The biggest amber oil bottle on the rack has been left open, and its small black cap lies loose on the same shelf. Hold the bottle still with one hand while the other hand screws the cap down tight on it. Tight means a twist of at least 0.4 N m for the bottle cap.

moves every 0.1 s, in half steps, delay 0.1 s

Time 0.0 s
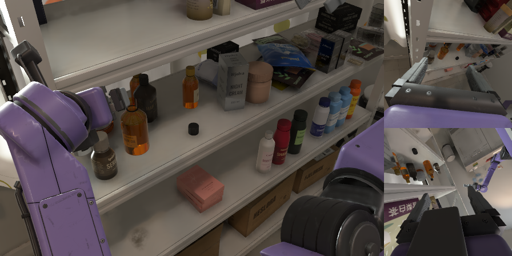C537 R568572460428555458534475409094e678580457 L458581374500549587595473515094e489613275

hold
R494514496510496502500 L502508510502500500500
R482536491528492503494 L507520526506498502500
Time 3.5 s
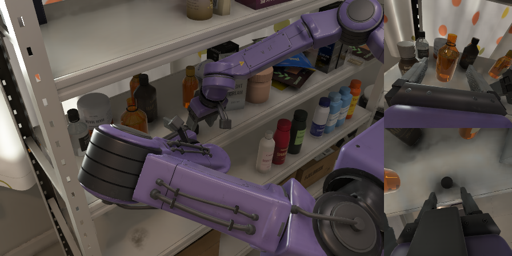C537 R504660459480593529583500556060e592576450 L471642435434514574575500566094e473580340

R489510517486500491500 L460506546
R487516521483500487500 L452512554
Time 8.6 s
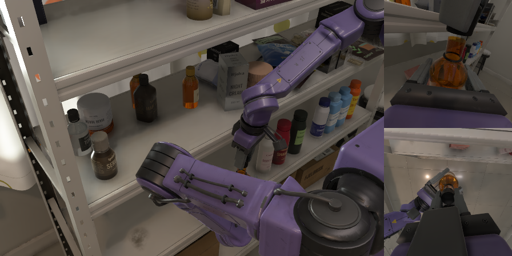C537 R534672434491599508562499578030e605575459 L536694442521514597598500479074e486614368

hold
hold
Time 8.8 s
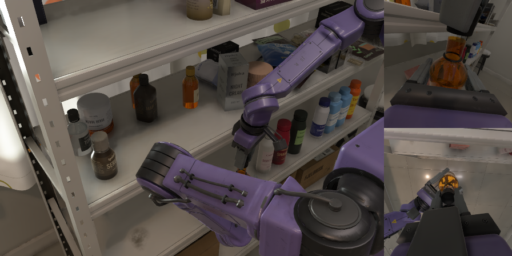C537 R534672434491599508562499578030e605575459 L536694442521514597598500479074e486613368

hold
hold
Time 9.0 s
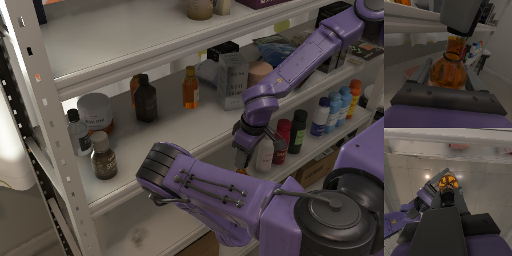C537 R534672434491599508562499578030e605575459 L536694442521514597598500479074e486613368

R502502500
R502504502
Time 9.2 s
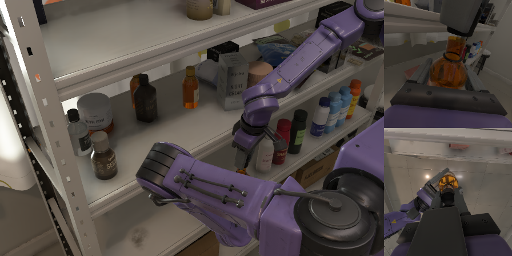C537 R534672434491599508562499578030e605575459 L536694442521514597598500479074e486613368

R500508502
R500510500
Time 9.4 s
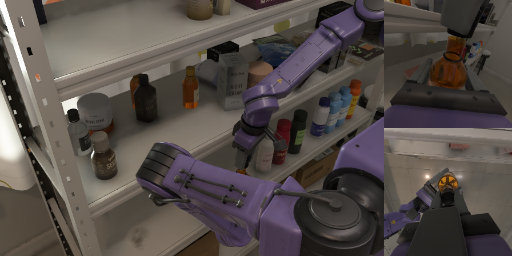C537 R534672434491599508562499578030e606575459 L536694442521514597598500479074e486613368

R500514498
R500514498
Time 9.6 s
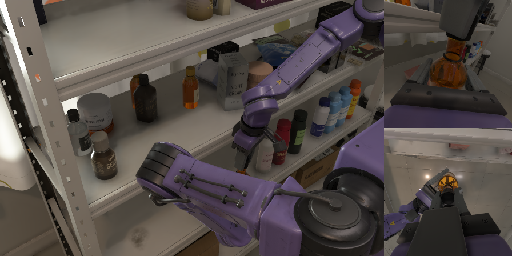C537 R534674435491599508562499578030e605576459 L536694442521514597598500479074e486613368

R500510500
hold
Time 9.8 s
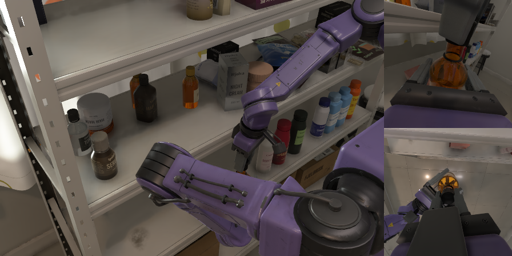C537 R534675435491599508562499578030e605577459 L536694442521514597598500479074e486613368

hold
hold
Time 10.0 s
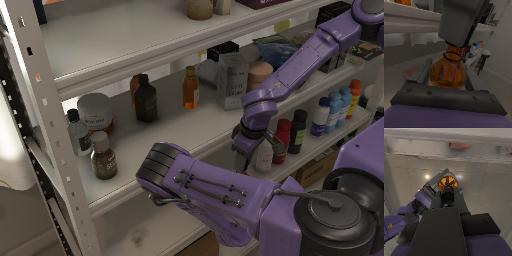C537 R534675435491599508562499578030e605577459 L536694442521514597598500479074e486613368

R502508498
R502516498
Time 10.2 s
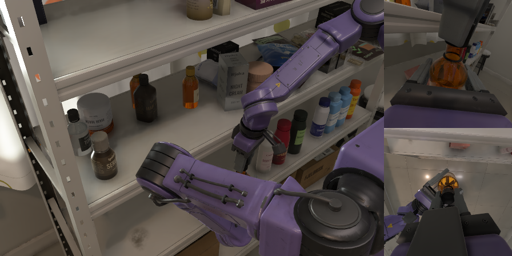C537 R534675435491599508562499578030e605577459 L536694442521514597598500479074e486614368

R502522500
R500518500500502502500
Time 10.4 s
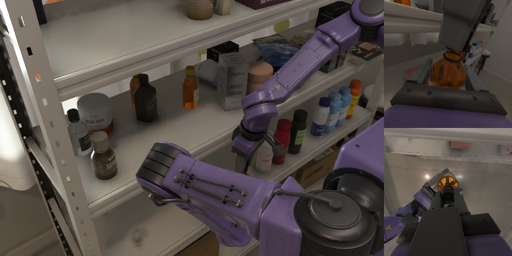C537 R534677434491599508562499578030e604578459 L536694442521514597598500479074e486614368

R500512500500510502500
R500504500500524500500
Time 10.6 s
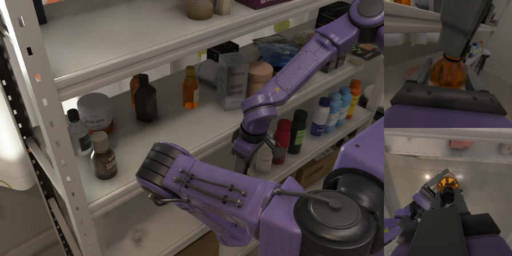C537 R534679434490599508564500577030e604579459 L536694442521514597598500479074e486614369

R502502500500562500500
R502502500500598500500
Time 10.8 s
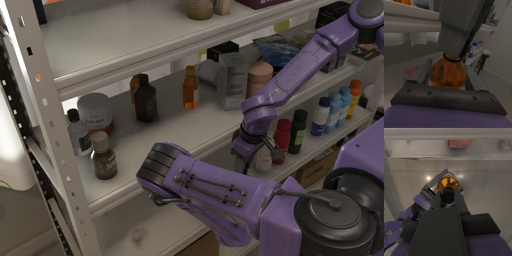C537 R534679435491599509570500572030e603579459 L536694442521514597598500479074e486614369

R502502500500620500500e477504487
R502502500500628500500
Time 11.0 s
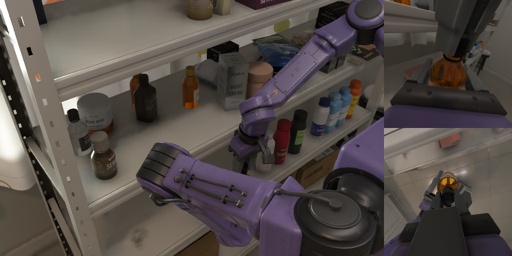C537 R534679434494599511590500544030e602580458 L536694442521514597598500479074e486614369

R502502500500630500500
R502502500500630500500
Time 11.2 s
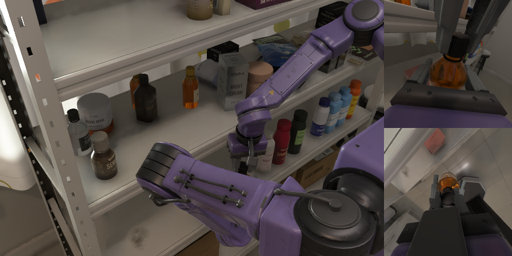C537 R534679435499599512600500505030e600580457 L536694442521514597598500479074e486614369

R502502500500630500500
R502502500500628500500
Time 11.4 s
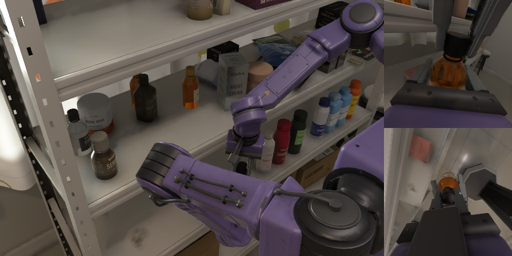C537 R534679434504599511593500464030e599581457 L536694442521514597598500479074e486614369

R502502500500628500500
R502502500500630500500
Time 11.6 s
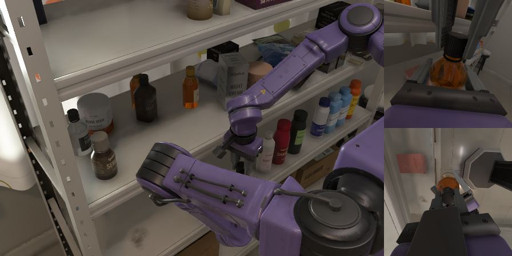C537 R534679434509599507564500423030e598584457 L536694442521514597598500479074e486614369

R502502498500630500500
R502502498500630500500
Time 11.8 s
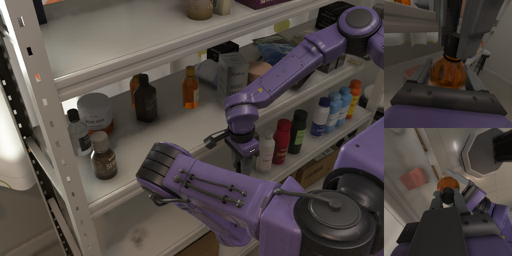C537 R534679434511599504537500407030e598585457 L536694442521514597598500479074e486614369

R502502498500630500500
R502502498500630498500
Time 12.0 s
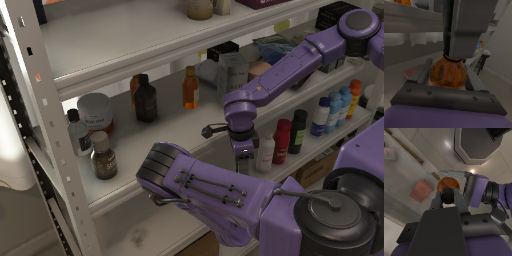C537 R534679434511599498486500401030e600588459 L536694442521514597598500479074e486614369

R502502498500630498500e517516513
R500500500500628498500
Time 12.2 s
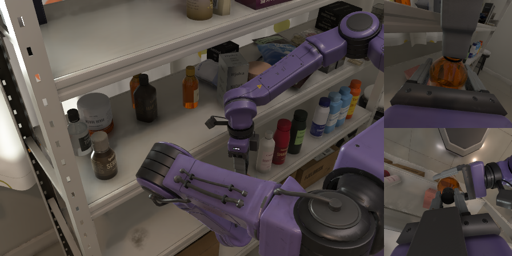C537 R534679434510599494456499410030e601589460 L536694442521514597598500479074e486614369

R500500500500628500500
R502502498500628500500
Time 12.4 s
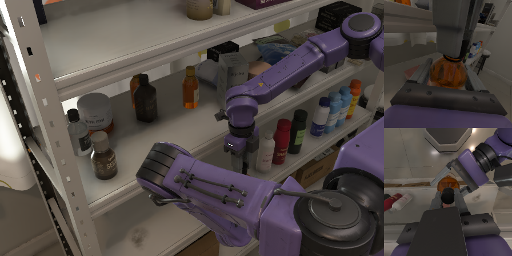C537 R534679434506599490417499444030e604591462 L536694442521514597598500479074e486613369

R502502498500628498500 L502498498
R500502500500628498500
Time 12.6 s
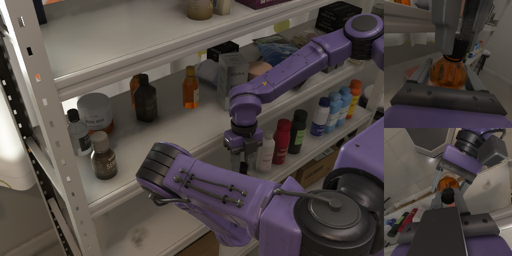C537 R534679434502599488404499472030e606592463 L536694442521514597598500479074e486613369

R500500500500630498500
R500500500500626498500
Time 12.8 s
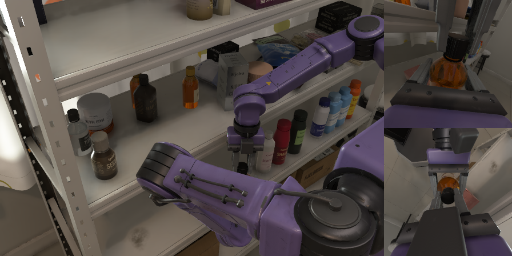C537 R534679434498599488401499513030e609593465 L536694442521514597598500479074e486614369

R500500500500610500500
R500500500500588500500
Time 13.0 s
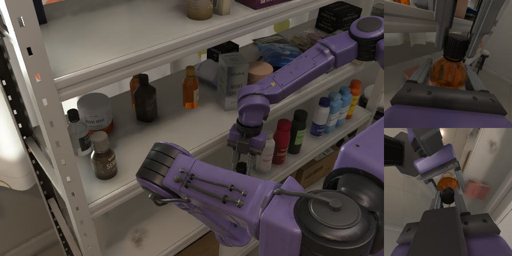C537 R534679434493599490417499556031e612595466 L536694442523514596597500477074e486613369

R500500500500556500500
hold
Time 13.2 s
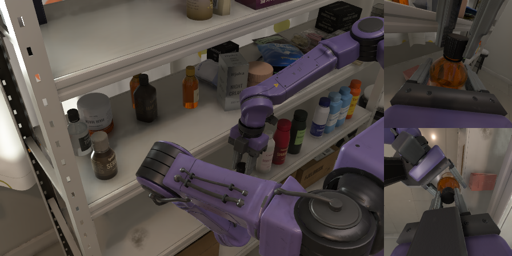C537 R534679434491599492428500570031e612595466 L536694442523514596597500476074e486613369

hold
hold
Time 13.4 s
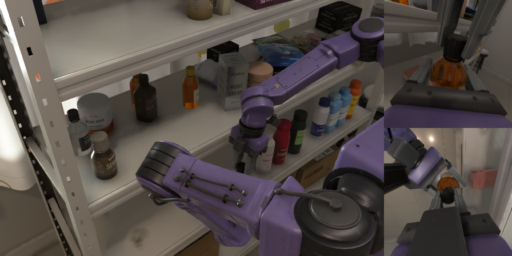C537 R534679434491599492432499573030e612595466 L536694442523514596597500476074e486613369

R500500500498506500528
hold
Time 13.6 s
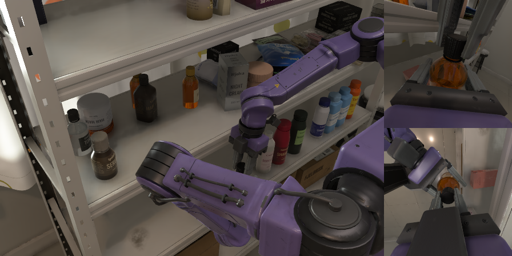C537 R534679434491599492432500573035e612595466 L536694442523515596597500477074e486613369

hold
hold
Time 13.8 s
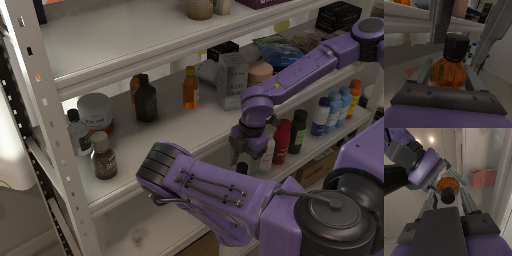C537 R534680434491599491433500574058e613595466 L536694442521514597598500479074e486613369

R502494500
R506474506504500504500
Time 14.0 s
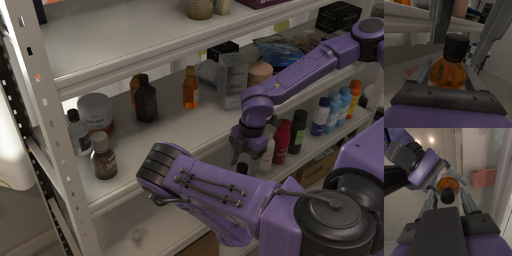C537 R534679434491599491434500575058e613595467 L536694442521514597598500479075e486614368

R515450513508500508500 L498494498
R531438531515502517500 L490474492500494500500
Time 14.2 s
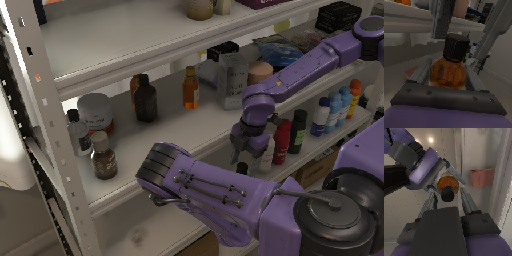C537 R534677435489599493433498575058e613595467 L536694442521514597598500479075e486614368

R548440546519502527500 L479450487500488500500
R559454557524502535500 L467422479502480500500
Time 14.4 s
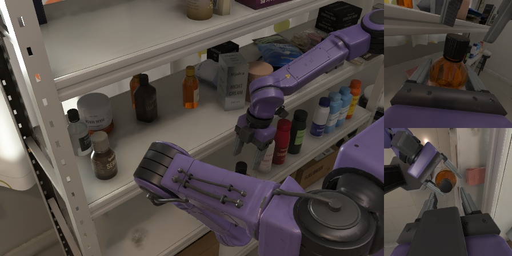C537 R539670439481598500435487575058e624589469 L534690441518515597598500482076e484611367

R561466559526502537500 L457404474502474500500
R561476559526504535500 L449394470502470500500
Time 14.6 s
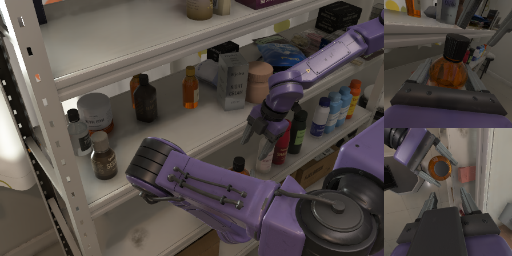C537 R543667444472596506437477574058e630588470 L531684439512514598599500488076e483608365

R561482557526504535500 L443392471502468500500
R561488557526502535500 L439392471502466500500
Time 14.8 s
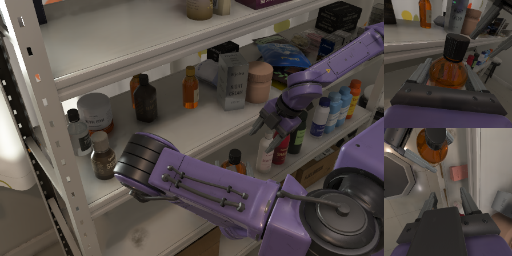C537 R550664451458589516442460572058e648588470 L525672436500515599600500500075e477598358

R559490555526502535500 L437394473502464500500
R552492550521502531500 L433398473502464500500
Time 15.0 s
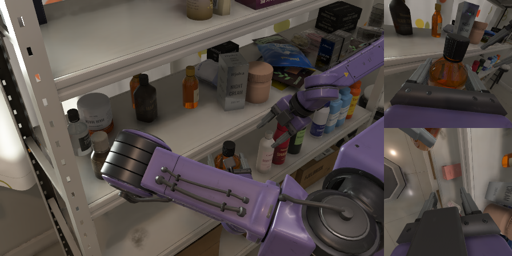C537 R556663456448582523448448568058e660591468 L519662433489515598599500511075e475592352

R546494542519502525500 L425402473502462500500
R533496531515502517500 L411412476502458500500
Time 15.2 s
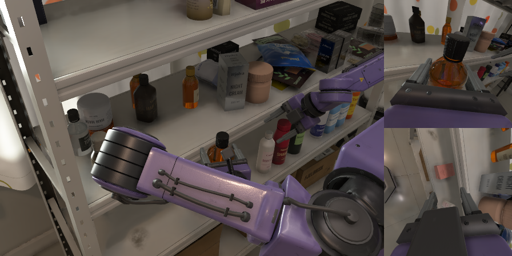C537 R559663459443577527453441566058e665593466 L514655431480514597598500520075e474589349

R523498521511502514500 L397424481502454500500e496452446
R513498511 L385450491500452500500
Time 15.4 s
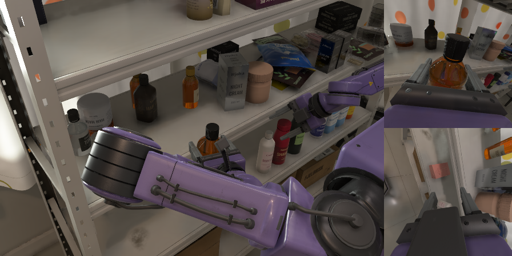C537 R563662462438572532457435563058e675596462 L503645428464514592593500536076e473582340

L376474504500452500500
L375490520500458500500
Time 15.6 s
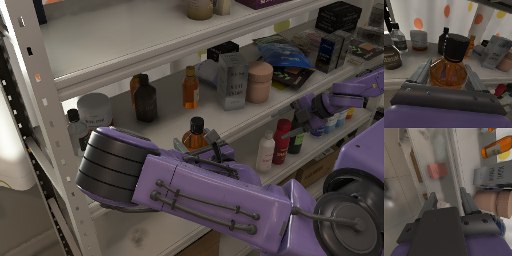C537 R564662463437571532458434562058e676597461 L495643428454514587588500547076e473580339

L377496534502464500500
L388498549500474500500
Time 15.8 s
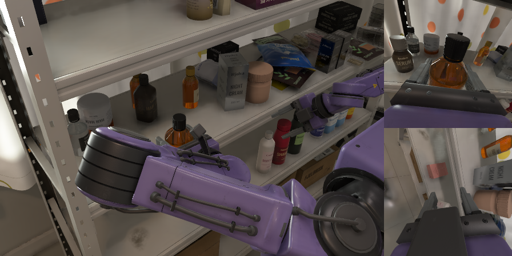C537 R564662463437571532458434562058e676597461 L483642430443514581581500558076e473580338

R500500500 L399498563500482500500
L409498576
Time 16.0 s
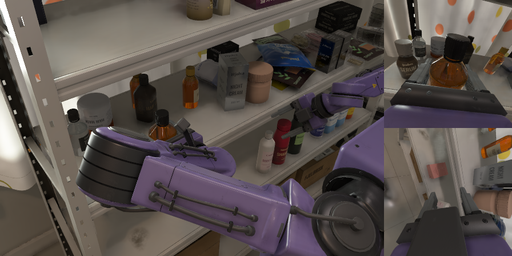C537 R563662463437571533458434562058e676597461 L471642437435514575576500565076e473581340

L418500582500496500500
L429500573
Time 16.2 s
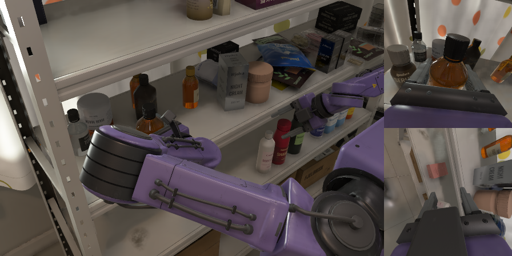C537 R564662463437571533458434562058e676597461 L463642445434514574575500567076e473583343

L445502561
L464508540
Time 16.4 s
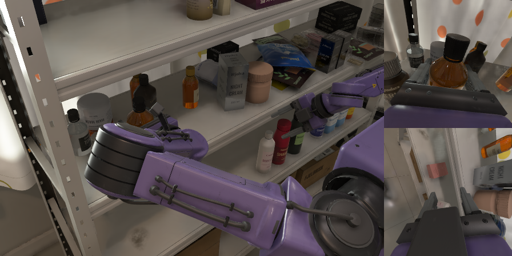C537 R563662463437571533458434562058e676597461 L457643451434514574575500567076e474584346

L479512523
L492516508
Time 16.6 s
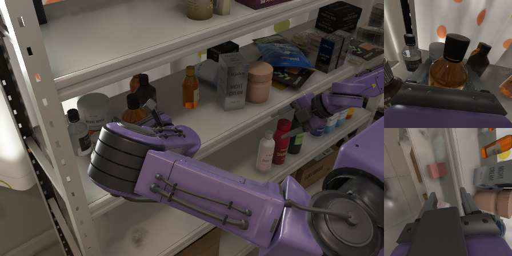C537 R563662463437571533458434562058e676597461 L455644453434514574575500567076e474585347

L498514504
hold
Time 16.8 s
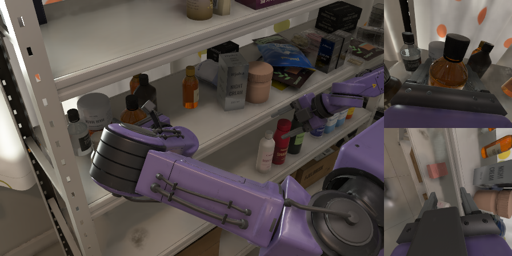C537 R563662463437571533458434562058e676597461 L454645454434514574575500567076e474586348

hold
hold
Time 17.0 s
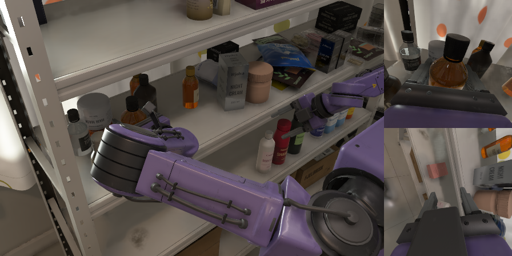C537 R564662463437571533458434562058e676597461 L454646454434514574575500567074e474587349

L500500498500500500490
L500500498500500500490
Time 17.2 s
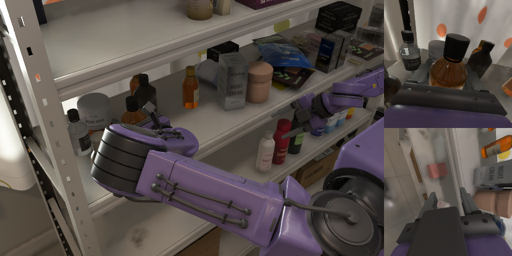C537 R564662463437571533458434562058e676597461 L454646454434514574575500567074e474587349

L500500498500500500490
hold
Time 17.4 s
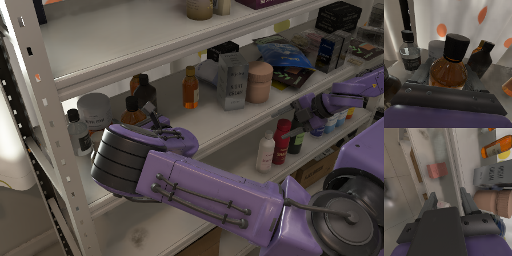C537 R564662463437571533458434562058e676597461 L454646454434514574575500567074e474587349

hold
hold
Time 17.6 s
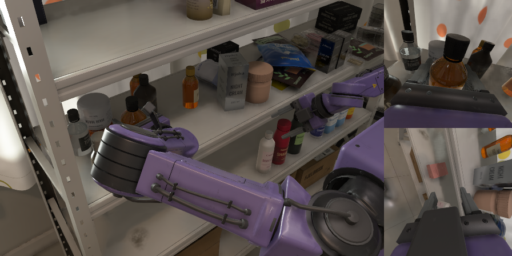C537 R564662463437571533458434562058e676597461 L454646454434514574575500567074e474587349

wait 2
R498498498
hold
